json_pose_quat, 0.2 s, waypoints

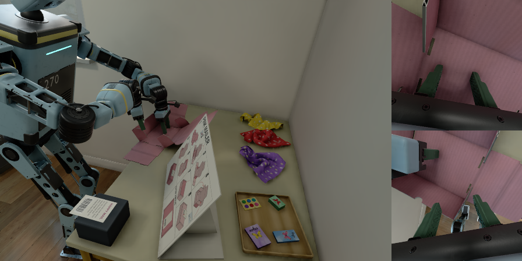R 430 41 112, 14 27 -95, 33 -92 -21, 58. L 529 166 16, 20 -3 -98, -15 -99 0, 50. Base. Camera 706 -896 652, -1 86 -51, 100 5 7
{"right": {"position": [0.430, 0.041, 0.112], "rotation": [0.122, -0.975, -0.160, -0.093], "gripper": 0.058}, "left": {"position": [0.529, 0.166, 0.016], "rotation": [0.008, 0.992, -0.076, 0.103], "gripper": 0.050}, "base": [0.000, 0.000, 0.000]}

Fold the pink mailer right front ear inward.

{"right": {"position": [0.448, 0.034, 0.110], "rotation": [0.097, -0.951, -0.285, -0.062], "gripper": 0.066}, "left": {"position": [0.525, 0.166, 0.001], "rotation": [0.010, 0.993, -0.072, 0.095]}}
